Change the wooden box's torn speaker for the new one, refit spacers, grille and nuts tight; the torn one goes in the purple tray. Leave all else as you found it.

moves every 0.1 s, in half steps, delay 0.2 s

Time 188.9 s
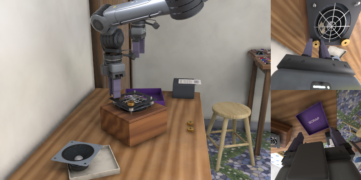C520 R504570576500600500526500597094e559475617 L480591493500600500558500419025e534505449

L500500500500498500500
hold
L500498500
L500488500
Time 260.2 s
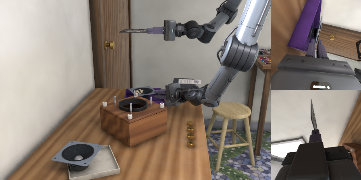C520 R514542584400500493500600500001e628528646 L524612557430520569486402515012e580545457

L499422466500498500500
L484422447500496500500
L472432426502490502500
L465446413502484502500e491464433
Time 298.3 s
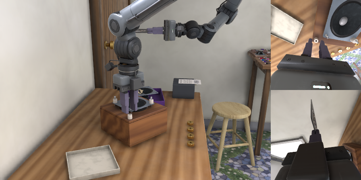C520 R514542583400500493500600500001e628528646 L494595464500600500578500563026e540488422

L500522500500500500474
L500516500
hold
hold
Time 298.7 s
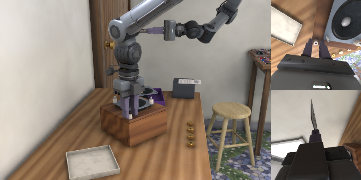C520 R514542583400500493500600500001e628528646 L494600464500600500578500563026e540490424

hold
L500500500
hold
hold
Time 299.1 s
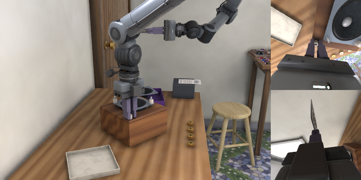C520 R514542583400500493500600500001e628528646 L494600464500600500578500563014e540490424

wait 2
L500488500
L500474500
L498452500
L500438502
L500444522
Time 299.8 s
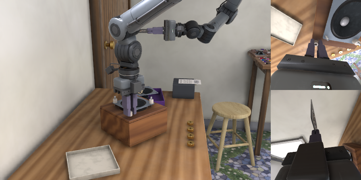C520 R514542584400500493500600500001e628528646 L494594464500600500578500563014e541487422

L503462540
L502482546
L503496538
L502502522
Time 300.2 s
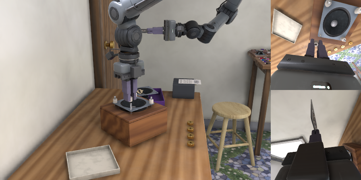C520 R514542584400500493500600500001e628528646 L495585471500600500578500563014e539484423

hold
L500500500
hold
hold
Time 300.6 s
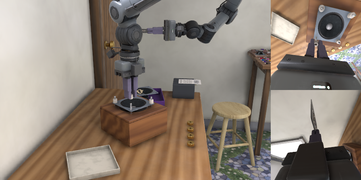C520 R514542583400500493500600500001e628528646 L495586474500600500578500563014e538485424

L500506500
L500512500
L500516500
L500518502
L500516500
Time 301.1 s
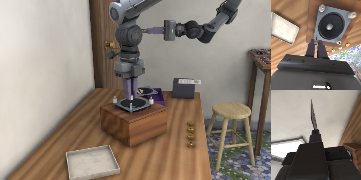C520 R514542583400500493500600500001e628528646 L495587474500600500578500563014e538486425

L500512500
L500510500
L500510500
hold
